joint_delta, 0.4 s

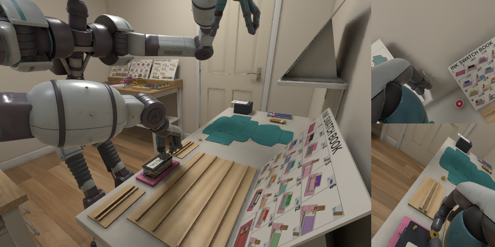R joints 93 44 -95 116 82 -45 -21, 528 10 49, -1 0 -100, 0 100 0, 2, tips 22 42 133, 29 73 135, 9 56 86. L joints 102 53 -46 118 68 -105 51, 660 240 495, 0 0 -100, -100 0 0, 119, tips 22 14 152, 30 -130 154, 6 -130 154. Torso joints 483. Base. Camera 906 -455 412, -51 78 -36, 84 54 -2

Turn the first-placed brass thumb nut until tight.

R499500500501499501500506t504495500i498505500m500500499 B500500500
